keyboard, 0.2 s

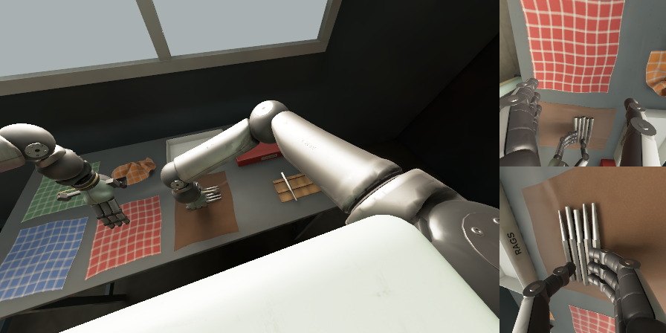R -219 671 321, -12 93 36, 24 38 -89, 17, tips 0 -20 145, 23 17 147, 0 15 146, -23 14 146. L -458 559 243, 0 100 0, -31 -1 95, 126, tips 0 76 145, 23 -74 147, 0 -74 147, -23 -74 147. Base. Head -18 54. Camera 1545, 0 81 59, 100 0 0

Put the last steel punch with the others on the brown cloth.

R> d16 r15 w1 k2 e3 index 0 0 -1 middle 0 1 0 ring 0 1 0
